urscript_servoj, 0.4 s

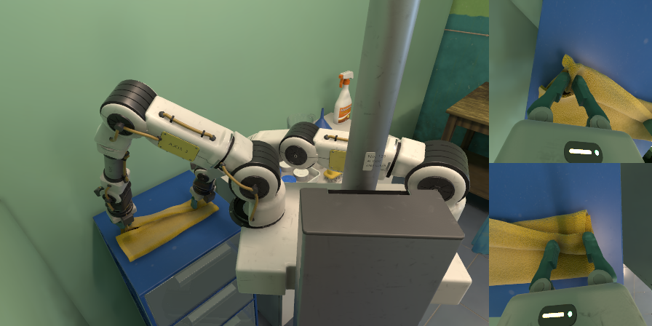R joints -69 82 1 41 -15 35 32, 306 400 29, 27 31 -91, 75 -66 0, 36. L joints 93 50 16 107 0 8 -38, 177 611 49, 23 25 -94, 73 -68 0, 4. Torso joints 779. Camera -457 126 748, 80 12 -59, 10 -99 -6
servoj([-1.2082, 1.4341, 0.0114, 0.7230, -0.2692, 0.6044, 0.5530]) # right
rq_move(126) # right
servoj([1.6300, 0.8706, 0.2766, 1.8632, -0.0007, 0.1458, -0.6558]) # left
rq_move(242) # left
set_torso([0.779])

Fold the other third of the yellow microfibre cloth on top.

servoj([-1.2082, 1.4378, 0.0112, 0.7179, -0.2694, 0.6056, 0.5526]) # right
servoj([1.9466, 0.9076, 0.5284, 2.0075, -0.0770, -0.0935, -0.7824]) # left
rq_move(255) # left
